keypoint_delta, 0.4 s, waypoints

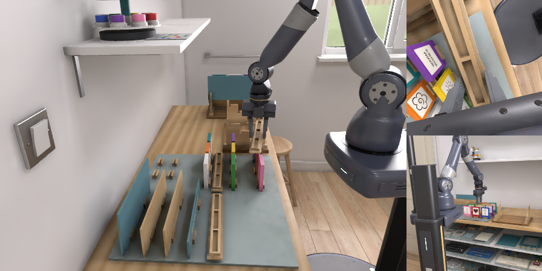R 182 438 992, 0 100 -1, 98 0 -22, 36. Base. Camera 581, -1 40 91, 100 2 0

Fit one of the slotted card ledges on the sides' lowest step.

R518487649507499495492500506 B500500500
